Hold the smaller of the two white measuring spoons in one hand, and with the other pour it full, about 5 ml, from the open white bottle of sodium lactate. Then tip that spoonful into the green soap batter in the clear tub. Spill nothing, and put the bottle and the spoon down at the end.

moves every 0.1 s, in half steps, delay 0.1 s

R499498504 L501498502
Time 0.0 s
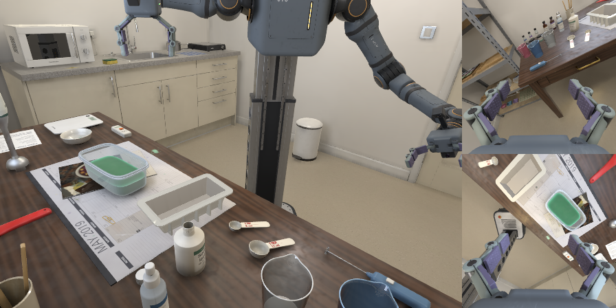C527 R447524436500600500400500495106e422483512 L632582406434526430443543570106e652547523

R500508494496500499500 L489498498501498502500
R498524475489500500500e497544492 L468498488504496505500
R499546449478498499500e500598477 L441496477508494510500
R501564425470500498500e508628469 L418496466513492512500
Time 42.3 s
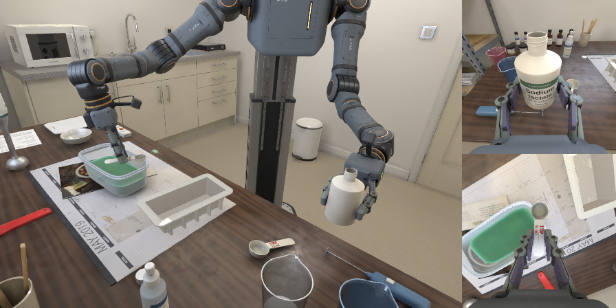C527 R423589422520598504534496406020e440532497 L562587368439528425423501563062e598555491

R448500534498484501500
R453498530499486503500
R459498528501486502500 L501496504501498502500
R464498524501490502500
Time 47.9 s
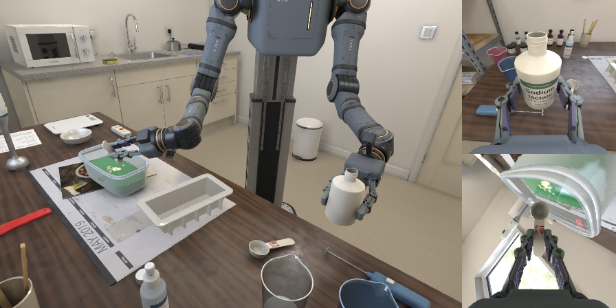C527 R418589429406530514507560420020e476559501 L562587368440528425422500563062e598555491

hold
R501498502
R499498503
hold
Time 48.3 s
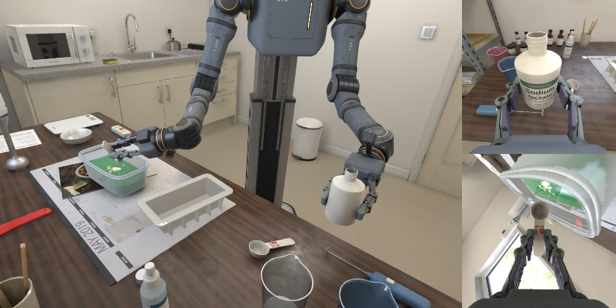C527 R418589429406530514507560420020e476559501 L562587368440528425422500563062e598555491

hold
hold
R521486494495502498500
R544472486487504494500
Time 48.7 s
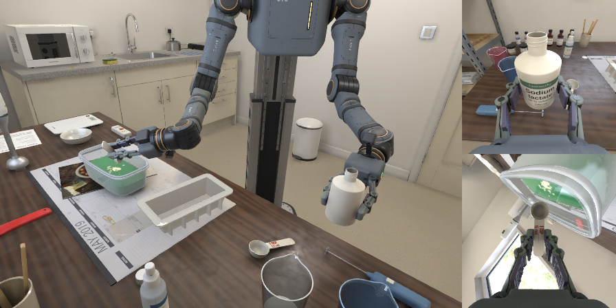C527 R417589429406530514507560420020e476559501 L562587368440528425422500563062e598555491

R574458475479508488500
R592454471475510484500
R603462467472512476500
R607476466472512470500
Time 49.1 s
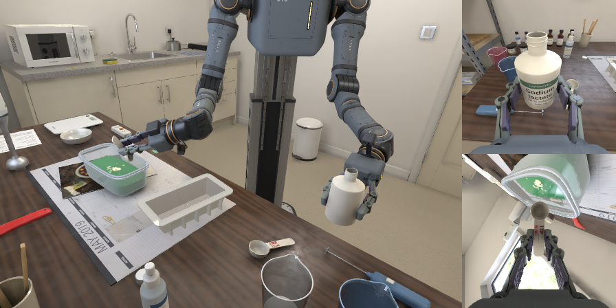C527 R429583424409538514507549413020e481560499 L562587368440528425422500563062e598555491

R605492466473514465500
R601504468474512463500
R599514468476512462500
R597516469477512459500
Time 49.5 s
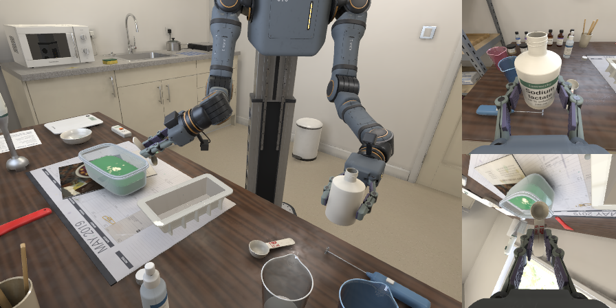C527 R447582418419558512509533406020e490559493 L562587368440528425422500563062e598555491

R597516467477512459500
R597516467476512458500
R597518469477510459500
R597518469474510458500
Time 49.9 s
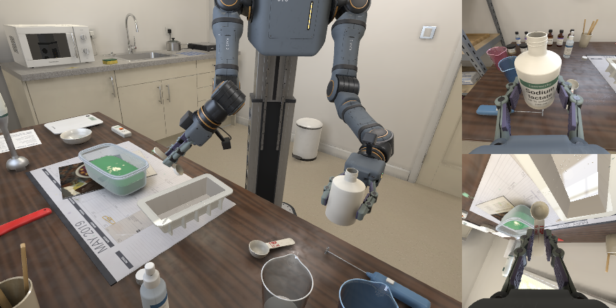C527 R464585412436576508508517402020e496557488 L562587368440528425422500563062e598556491

R597516469475510460500
R597516467474512458500
R597516467477512459500
R597518467476512458500
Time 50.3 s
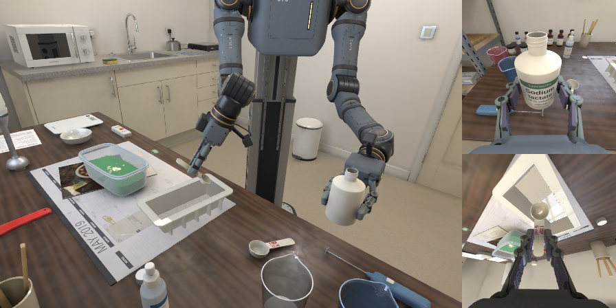C527 R480588406456590499504501400020e501556486 L562587368440528425422500563062e598556491

R595518468477510459500
R595518468476512458500
R588524473478512457500
R578534476482512456500
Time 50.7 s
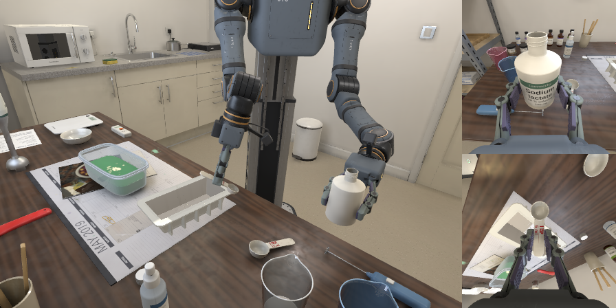C527 R496592400477597489495488401020e504555485 L562587368440528425422500563062e598556491

R565548481490512455500
R552558485496512455500
R537564491503512454500
R526568495503512454500
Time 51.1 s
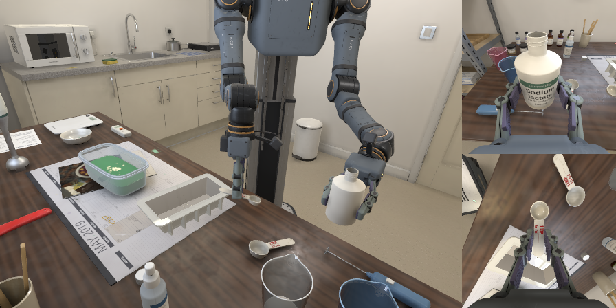C527 R508600396502599484484485402020e503555486 L562587368440528425422500563062e598556491

R518564498504510458500
R513558500504510464500
R509550501505506473500
R504546501503506480500
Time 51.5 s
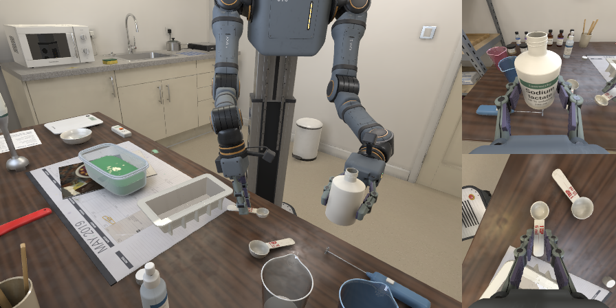C527 R512611395524596486476492403020e496555485 L562587368440528425422500563062e598556491

R503538501
R501532502500502494500
R501518504
R501508504500500500500 L501496504
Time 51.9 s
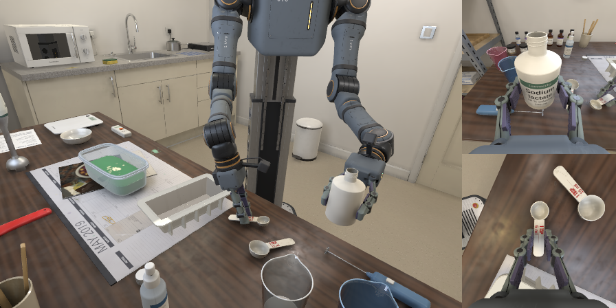C527 R512618394531594487473495404020e493554483 L562587368440528425422500563062e598556491

hold
hold
hold
R499498503500500500518
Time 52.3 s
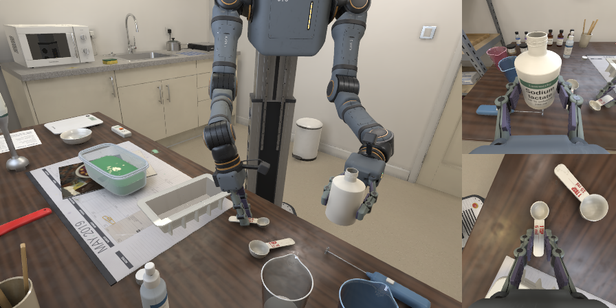C527 R512618394531594487473495404020e494554483 L562587368440528425422500563062e598556491

hold
hold
hold
hold
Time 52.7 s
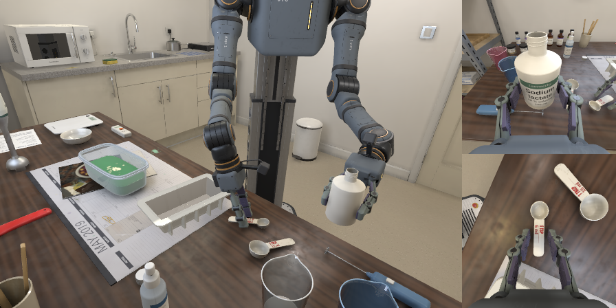C527 R512618394531594487473495404038e493554483 L562587368440528425422500563062e598556491

hold
R501494502
R501472502
R504446501
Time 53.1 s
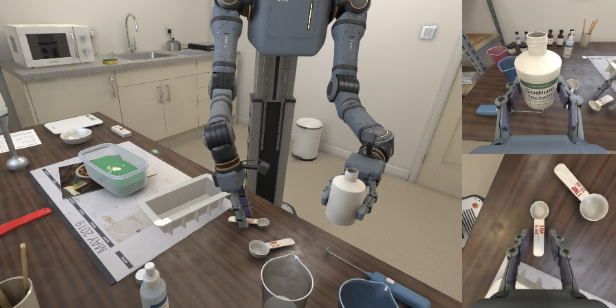C527 R512618394531594487473496404038e493554483 L562587368440528425422500563062e598556491

R516418496499502496500
R534402488497506491540
R555394476496510484540
R573392467494514479540
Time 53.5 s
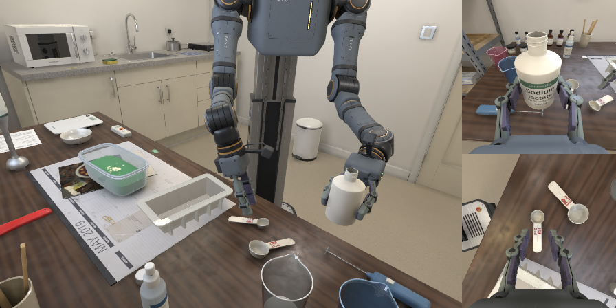C527 R515605393533593485471495404042e494554483 L562587368440528425422500563062e598556491

R584396461494516477540
R588396462494516477540
R588396462494516477535
R586396462493516475500
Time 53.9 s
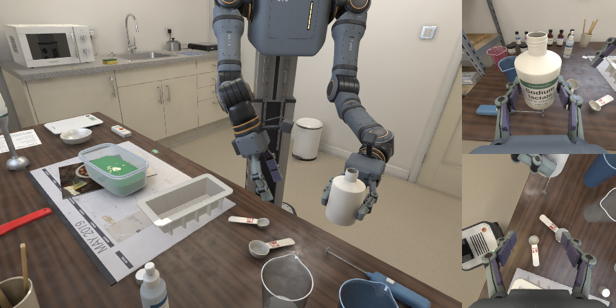C527 R529587386543588479462496408092e499552480 L562587368440528425422500563062e598556491

R583402464491516476500
R575408467492514477500
R566418470493512481500
R555432476495510485500
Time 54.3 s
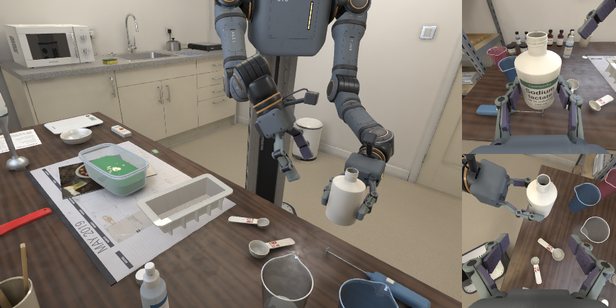C527 R543571379552580470453498412106e506548475 L562587368440528425422500563062e598556491

R543448483496508489500
R530462489497506491500
R517476494
hold
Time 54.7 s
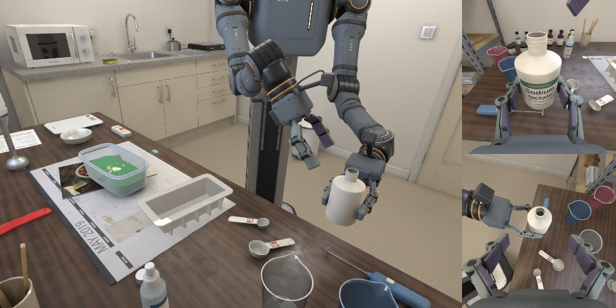C527 R550563376556576466449499414106e510545473 L562587368440528425422500563062e598556491

hold
hold
hold
hold
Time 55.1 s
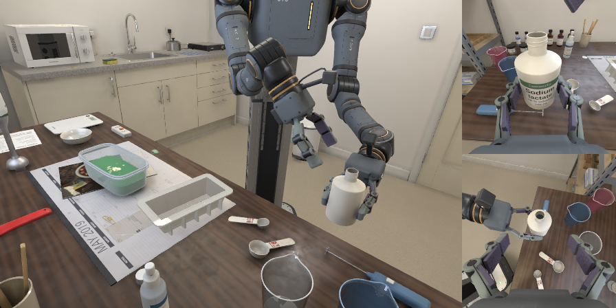C527 R550562375556575466449499414106e511544472 L562587368440528425422500563062e598556491

R513516495500500500489
R526534489
R540550481
R543554478
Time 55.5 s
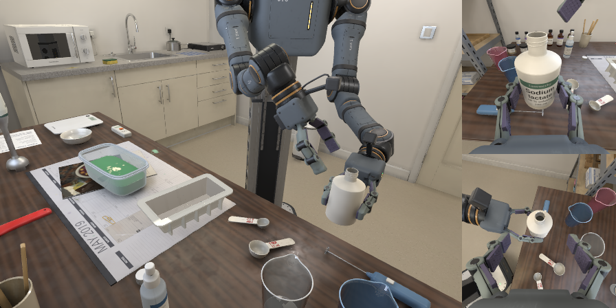C527 R553565374556575466449500414099e511544472 L562587368440528425422500563062e598556491

R543554478
R539550479
R531540485
R522530490
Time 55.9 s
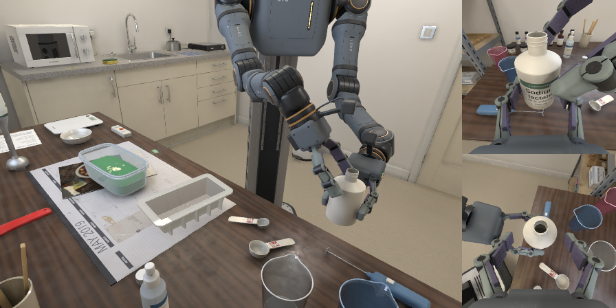C527 R560575370556576467449500414095e514541469 L562587368440528425422500563062e598556491

R513516495
hold
hold
R499496504500502500461
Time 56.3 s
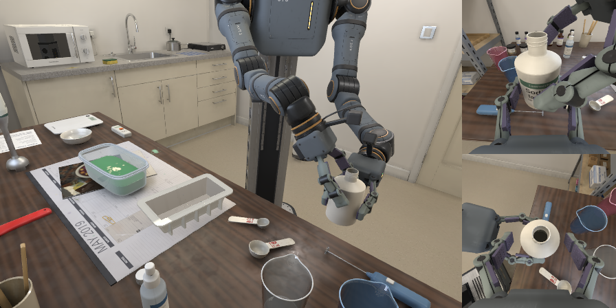C527 R563578368556575466449500414095e515539468 L562587368440528425422500563062e598556491

hold
hold
R499498503
hold
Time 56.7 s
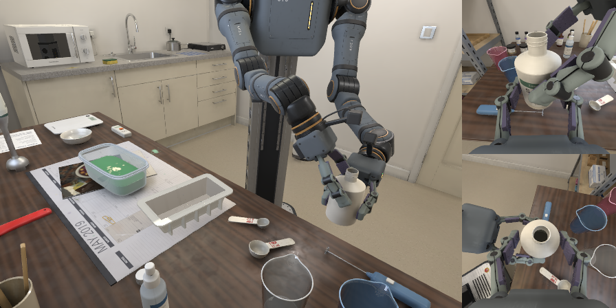C527 R563578368556576466448500414069e515539468 L562587368440528425422500563062e598556491

hold
hold
hold
R501498504500498500490 L499496503500502500530
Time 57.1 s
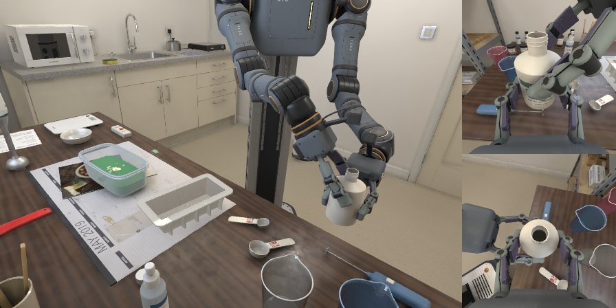C527 R562578368556575466448500415063e515539468 L562587368440528425422500563062e598556491

hold
hold
hold
hold
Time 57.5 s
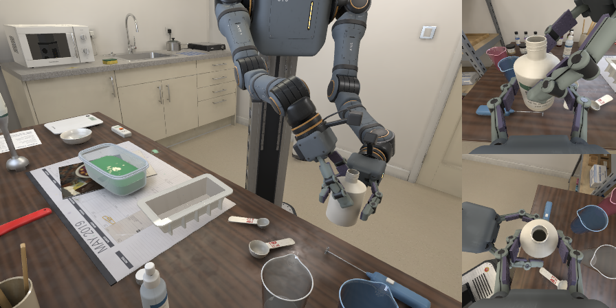C527 R563579368556576466449500414062e515539468 L562587368439528426422500563082e598555491

hold
L506494511
L517490524
L531482544
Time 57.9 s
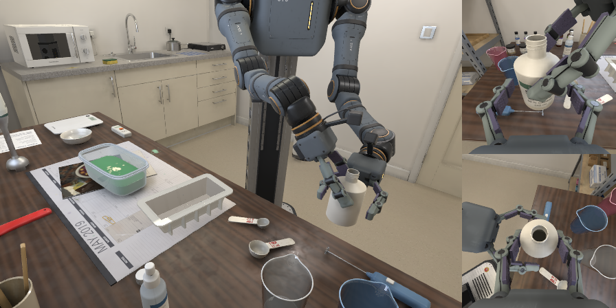C527 R563578368556576466449500414062e515539468 L563587368439528426422500563092e598556491

L543478561
L550472569
L552472568
R486498503500504500500 L548474563
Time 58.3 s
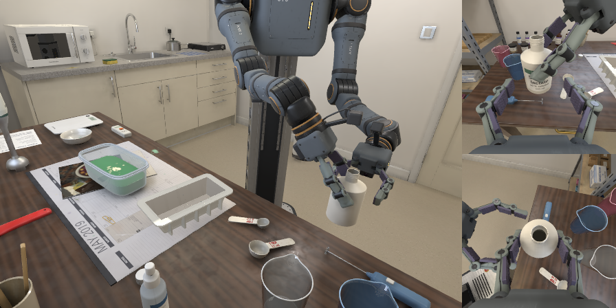C527 R563578368556576466449500414062e515538468 L570583378440528425422500563092e601560500

R462506501499510498500 L541480553
R427514499499516498500 L531484544
R397522499499522498500 L521486535
R375526496500526500500 L513488525
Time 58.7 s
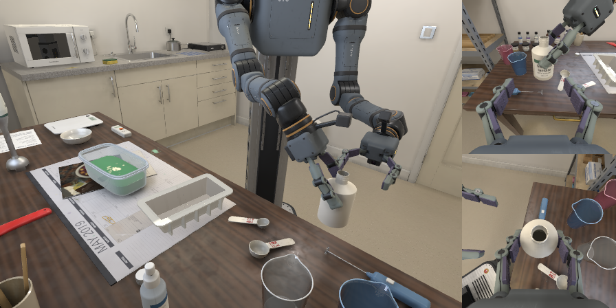C527 R556580368555575463444500417062e513541469 L578580386439528426422500563092e607563510

R365528498500528500500
R363530496500530500500
R363530496500530500500
R363530496500530500500
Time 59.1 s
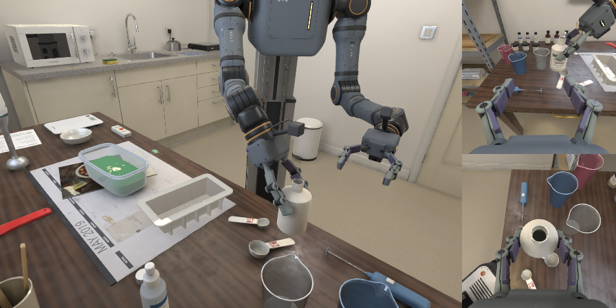C527 R533585367548575454431500428062e502547474 L579579389439528426423500563092e609563513

R363530496499530503500
R363528496499530503500
R365530498500528500500 L501498502
R380534497500526500500
